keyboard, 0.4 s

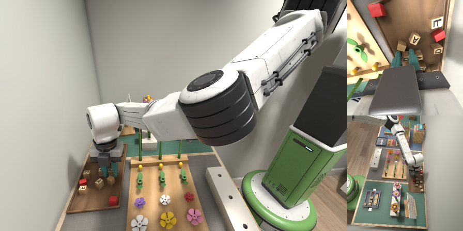R -186 473 395, 0 100 0, -100 0 -8, 23. Base. Camera 508, 4 49 87, 100 -8 0

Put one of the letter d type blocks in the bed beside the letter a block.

> x10
